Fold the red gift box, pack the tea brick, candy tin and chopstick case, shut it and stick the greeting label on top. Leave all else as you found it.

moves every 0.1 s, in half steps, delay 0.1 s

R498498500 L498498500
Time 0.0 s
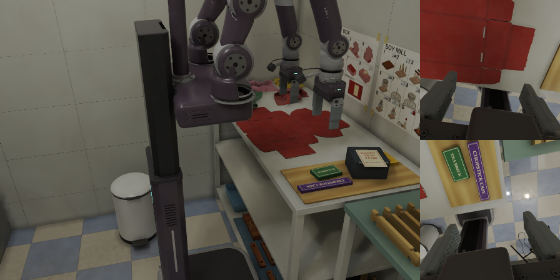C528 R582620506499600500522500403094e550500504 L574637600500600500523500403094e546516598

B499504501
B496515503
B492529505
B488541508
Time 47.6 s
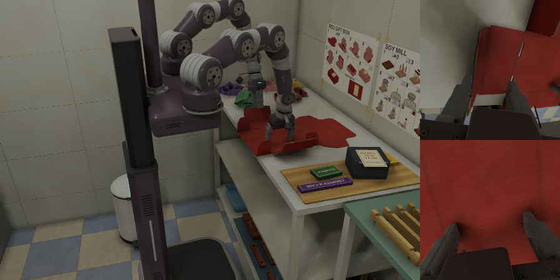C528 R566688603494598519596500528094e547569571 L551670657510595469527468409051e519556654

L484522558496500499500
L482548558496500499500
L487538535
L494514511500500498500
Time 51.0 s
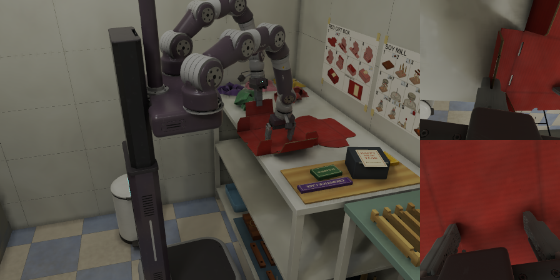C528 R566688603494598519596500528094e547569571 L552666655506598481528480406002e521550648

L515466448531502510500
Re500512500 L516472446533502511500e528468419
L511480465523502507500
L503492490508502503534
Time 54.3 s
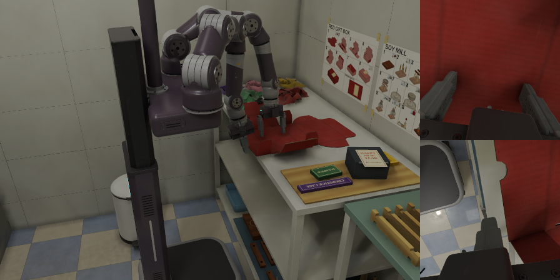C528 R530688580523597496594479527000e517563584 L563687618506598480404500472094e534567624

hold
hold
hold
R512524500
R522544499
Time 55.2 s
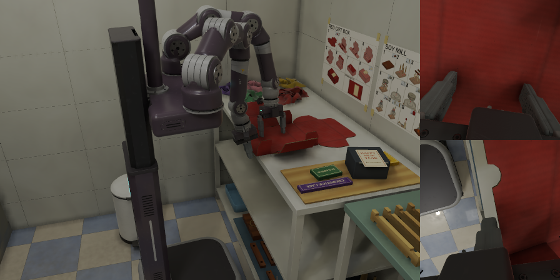C528 R534695581522597496594479527000e521569584 L563687618506598480404500472094e534566624

R506476501
R506472501
R510466503500500498500
R516460504
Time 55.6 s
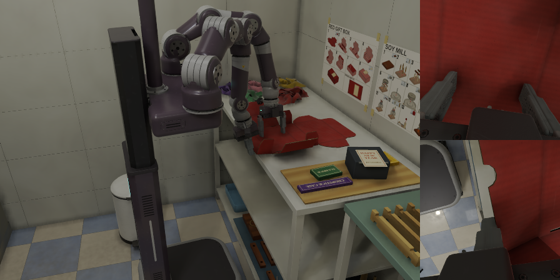C528 R535690581522597496594480527000e522565583 L563687618506598480404501472094e534567624

R525456508
R535456511
R544462516
R552470517
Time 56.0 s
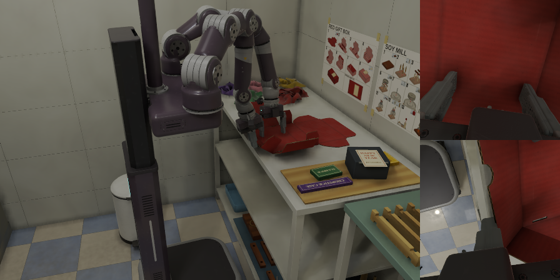C528 R539682582522597496594480527000e524556581 L564687618507598480404501471094e534567624

R558480520 L494512497
R556490518
R537496511
R514496504
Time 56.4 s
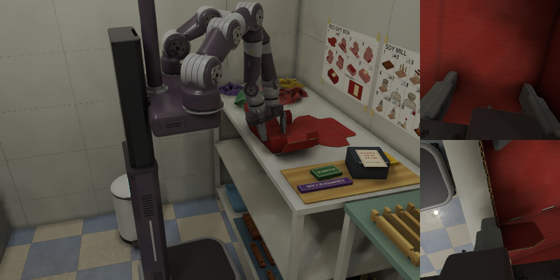C528 R549677586522597496594480527000e531552579 L564687618507598480404501471094e534567624

R490486499
R474472496
R470450498507498505500
R478438501514496512500 L494504497
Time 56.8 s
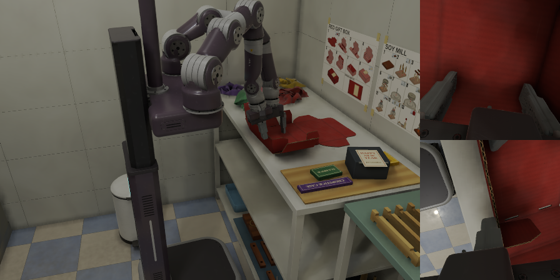C528 R548674585522597496594480527000e529549579 L564687618507598480404501471094e534567624

R504450513518498517500 L496470501502502502500
R530474529520498517520 L499430510
R544488545522500517500 L506408527508502503500
R545496553524500517539 L508412544514500504500
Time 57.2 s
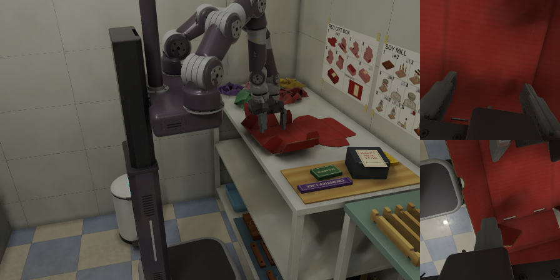C528 R549665589512599509595486527006e531540570 L564680619506598481404500472094e533560624

R538510560522498517500 L520428559514500504500
R527524564518498515526 L533446569509500505500
R523530568516498512500 L546472577
R523532568517498510522 L556498577
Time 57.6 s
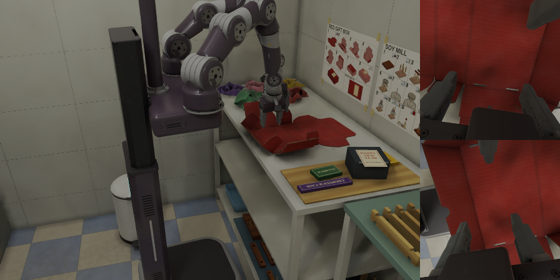C528 R557667602499597524596494526072e538547569 L568664631503599489404500472094e530549628

R519534565519496511500 L556530562499500508500
R513536562517496510500 L550548543498500512500
R504544557511498506500 L529536520501500508500
R493550548 L509512505502500502500
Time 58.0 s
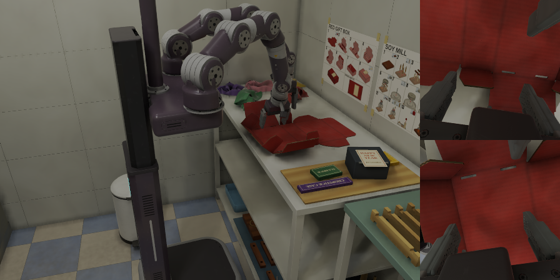C528 R561675616490593534596500528094e543560572 L580669644497599487404494472094e535564635

R490544527
R495534507
R498526500
R500520498
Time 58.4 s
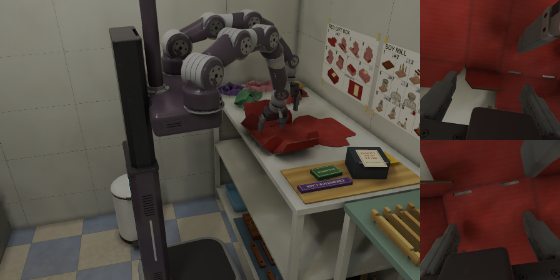C528 R560684623490593536596500528094e542571576 L581671645496599488404493472094e536567635

R500516498
R498512498
hold
hold
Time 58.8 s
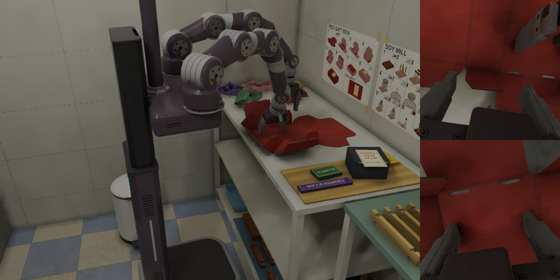C528 R561687623489592536596500528094e543574576 L581671645496599488404493472094e536567635

hold
L498522500500498500500
L496544501500496500500
L488546498
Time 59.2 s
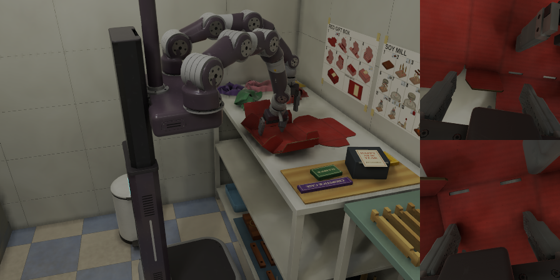C528 R561687623489592536596500528094e543574576 L581673645496599488404493472094e536568635

L480530495500498500500
L475500492
L471470492
L462460486
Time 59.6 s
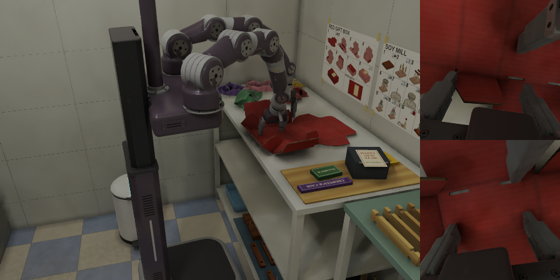C528 R561687623489592536596500528094e543574576 L579679645497599488405493470094e536571636

L454464483500500502491
L446474480500500502500
R500512500 L444484480500500500489
L442496480500500498500
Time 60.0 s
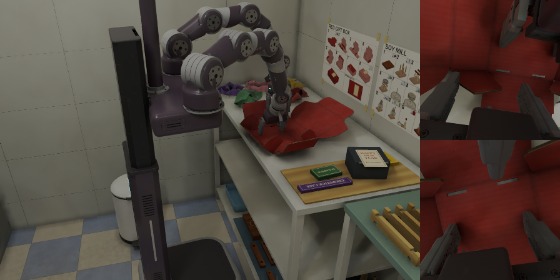C528 R560687623489592536596500528094e543574576 L572671643500599489405496470086e532558635

L442506480500500498489
L446518480501500496500
R500508500 L456524484501500494473
R502496500500500498500 L479522493502502488500
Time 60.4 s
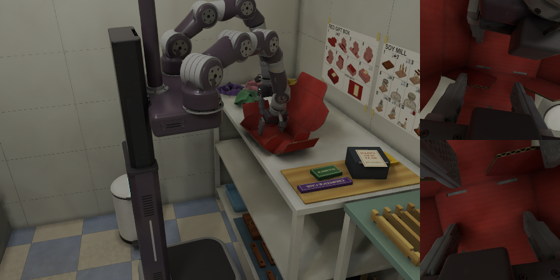C528 R560687623489592536596500528094e543574576 L561670639506599491405503469065e528552634

R503478496498504500467 L506512501504500482476
R504446474489532505500 L518506504507500479500
R500424445478562511460 L512506502507500481500
R491424424474578514476 L508506501506500487500
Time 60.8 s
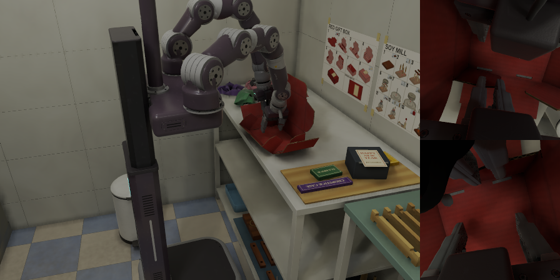C528 R561682621491594534598503519061e543568575 L561673640519598494406516470015e524553633

R480436410472582514469
R471448403471582516500
R466456400471582516483
R462466396471582516500
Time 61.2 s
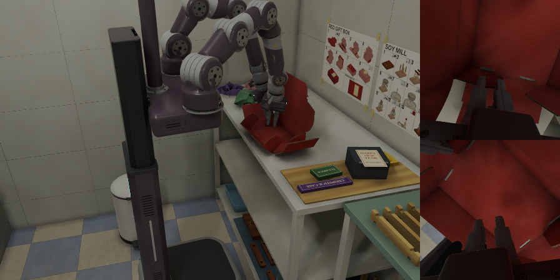C528 R558668603497598519591511459017e540548571 L562673640525597497407523470015e520554631

R460478395469582516500
R458506397469582518500
R461530406471576516500
R476526440482548510500
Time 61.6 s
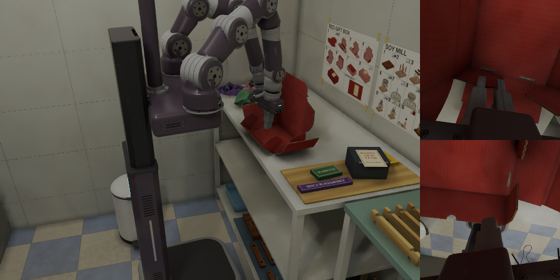C528 R550664581491600502549506413000e539540565 L562673640525597497407523470015e521554631

hold
R497500495
R498500500498500500500
R498500500
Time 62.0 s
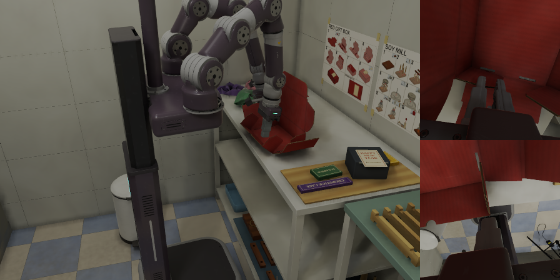C528 R547667574487599497530501404000e542542564 L562673640524597497407522470015e520554631

hold
hold
hold
R500518500
R504534503500498500500
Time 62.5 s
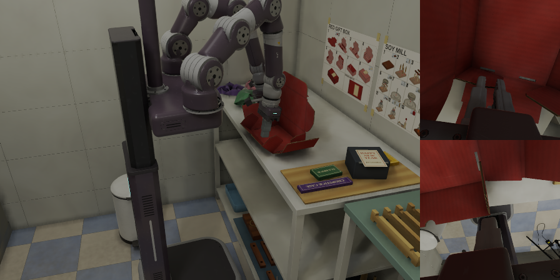C528 R546667574487599496529500404000e542543565 L562673640524597497407523470015e520554631

R514520504
R523498505
R529494508
R533494509
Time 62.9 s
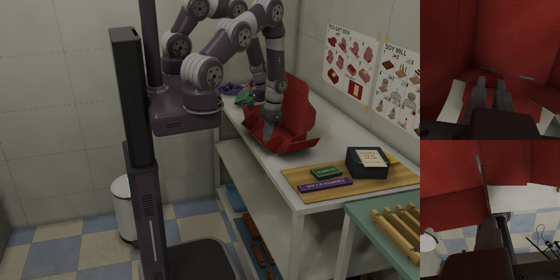C528 R549671575487599496530500405000e544547566 L562673640525597497407523470015e520554631

R533498509
R531504508
R531508508
R529512508 L498504498498500502508
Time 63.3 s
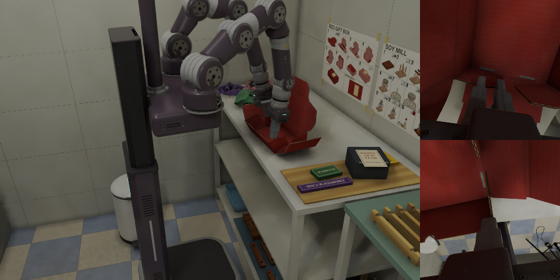C528 R556670577487599496530500405000e546548564 L562673640525597497407523470015e520554631

R529516508 L498502498494500513500
R525518506 L494500497493500523529
R516514502 L485500494492500529500
L475506490490500531528
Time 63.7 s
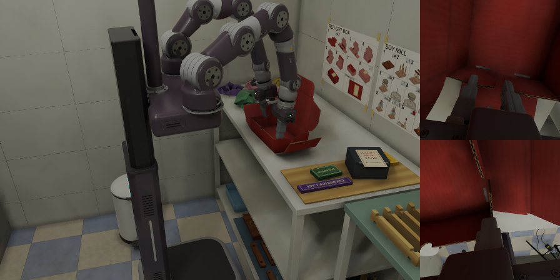C528 R563672579487599496530500405000e548552564 L562672640517598494406515470046e526552634

L469502492492500525500
L469510490496500518500
L481510491499500504500
R497500495 L489514494501500496500
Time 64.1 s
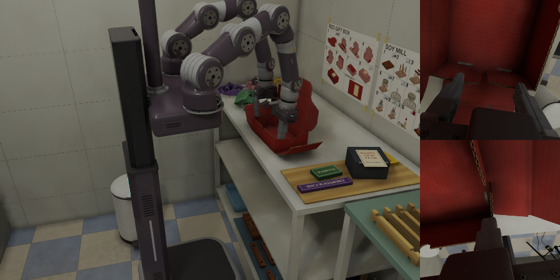C528 R564672580487599496530500405000e549552564 L557672639501599489405498469074e530552635

R502466488504500501500 L491514495
R514430476510502499500 L491514495500502500497
R533420464516502498500
R545434450518500499510
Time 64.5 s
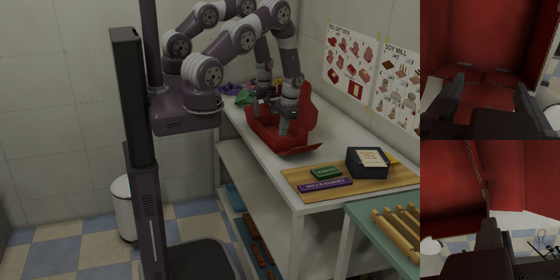C528 R565665577487599500530503405000e548545560 L557672638503599490405500470073e529551635

R552464433520500499500
R550492418521502497509
R547508412521502497500
R543514413519500497505
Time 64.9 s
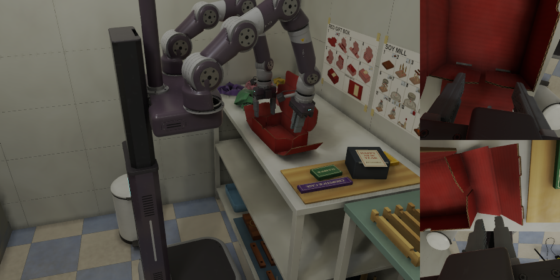C528 R576657564489598515529518406015e553539543 L557672638503599489405500470071e529551635

R537530424518500499500
R528552441518500501500
R514576474516500500500
R500586500514500502500
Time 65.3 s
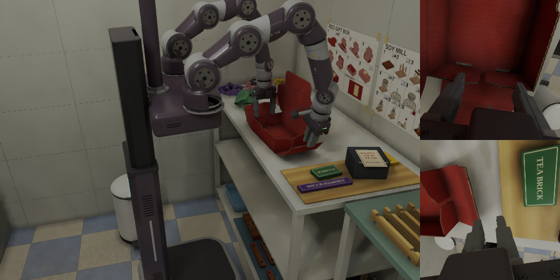C528 R585664547490595530529532410020e561547527 L556672638503599490405500470071e529551635

R497556508
R495520505
hold
hold
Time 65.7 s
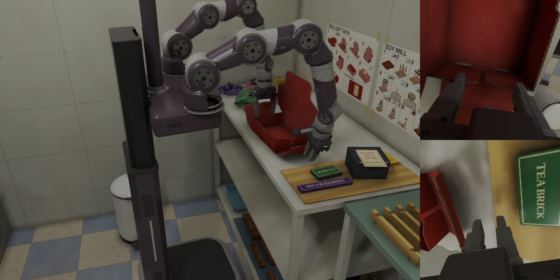C528 R585676547488593536528538412020e565558524 L557672638503599490405500470071e529551635

hold
R500498502
R497496518502502500516
R496494544504502501500
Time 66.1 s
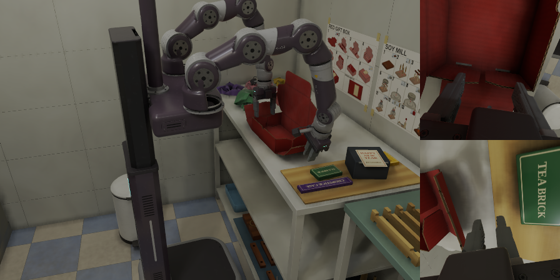C528 R585676548489593536528538412020e565558525 L556672638503599490405500470071e529551635

R491492561506500503521
R487490565510500503500
R481490564512500504500
R476492569512500504500
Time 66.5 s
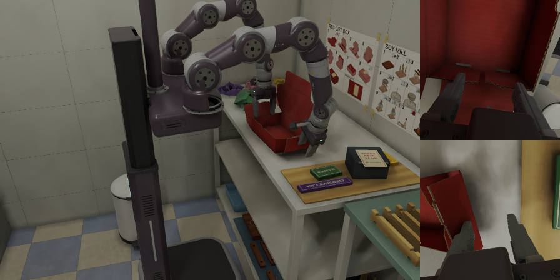C528 R583674560487590541527543414050e564558531 L556672638503599490405499470071e529551635

R478492572508500501500
R476498573504500501500
R478500570496500499500
R479496562484500496500
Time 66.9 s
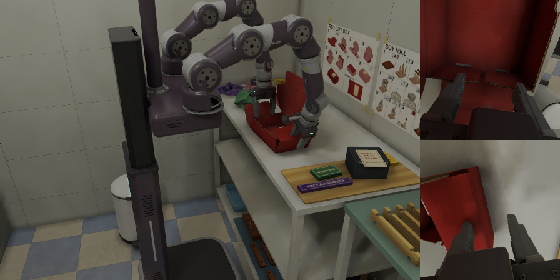C528 R578673575486588545526547416050e562558540 L556672638503599490405500470071e529551635

R482496556473500492503
R483500552465500489500
R490506543468502483509
R496512528473504474500
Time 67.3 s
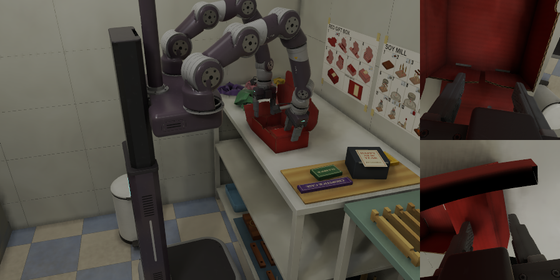C528 R575672586492596526528527408059e555554554 L556672638503599489405499470071e529551635

R504520517483504465496
R509528509491504462500
R512530500493504463493
R513530492495502463500
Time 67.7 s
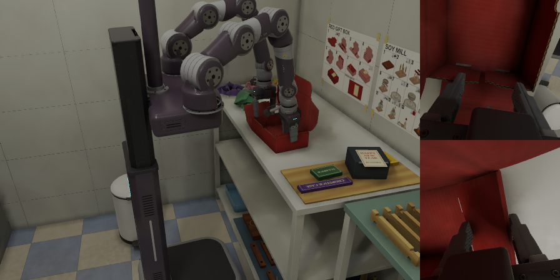C528 R576677589516598514530509405049e548555565 L556672638503599489405500470071e529551635

R514526490499502465493
R514516486501502466500
R514506488505502464493
R516498488509500465500
